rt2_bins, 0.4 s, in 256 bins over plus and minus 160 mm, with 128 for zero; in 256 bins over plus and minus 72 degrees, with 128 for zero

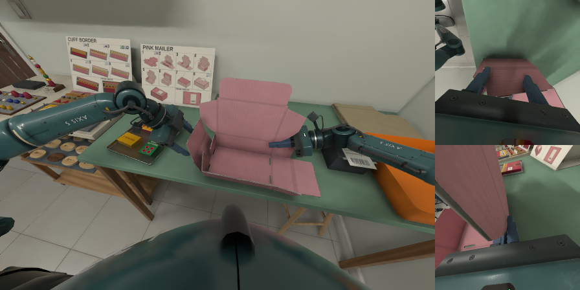R 518 -162 65, 14 91 -38, 99 -14 2, 3. L 449 133 116, 21 -48 -85, 95 -11 30, 71. Base. Head 5 46. Camera 109 8 461, 69 6 -72, 9 -100 0

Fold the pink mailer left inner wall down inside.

0 128 128 128 128 128 128 254 105 119 123 153 112 122 23 128 128 128 128 128
